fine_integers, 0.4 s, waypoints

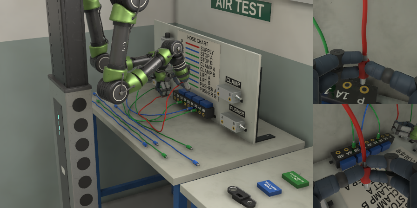R 394 -97 1084, 35 58 -73, -19 81 56, 3, tips 0 -9 126, 12 10 131, -12 12 132. L 470 221 910, 1 -24 -97, 2 97 -24, 4, tips 0 9 126, 12 -11 130, -12 -13 131. Base. Camera -695 -1898 1776, 44 83 -35, 88 -47 -1
39365,-9738,108396,-1029,25982,8570,320,0,-934,12620,1152,1006,13075,-1152,1185,13158,47049,22104,90960,304,31104,-3810,357,0,854,12587,1151,-1134,13045,-1152,-1291,13080,0,0,0

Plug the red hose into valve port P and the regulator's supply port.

39860,-4947,106726,-2255,25984,9339,0,0,447,11650,1152,-384,12222,-1151,-433,12138,49311,22378,88713,451,31127,-3829,0,0,-527,11682,1152,183,12200,-1151,157,12234,5,-24,0
